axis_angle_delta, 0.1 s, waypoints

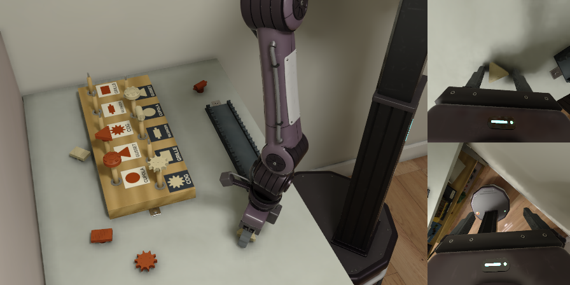R 278 -130 989, 0 0 -100, 0 -100 0, 110. L 70 570 818, 21 2 -98, 11 -99 0, 64. Base. Camera -206 1250 1788, 34 -64 -69, -88 -48 0

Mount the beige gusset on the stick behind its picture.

right position: 0.0 0.0 -0.1; rotation: 0.78 -0.62 -0.13 0.1
left position: -0.1 0.0 -0.1; rotation: -0.14 -0.38 0.92 0.7; gripper: 2.4
base: 0.0 0.0 0.0
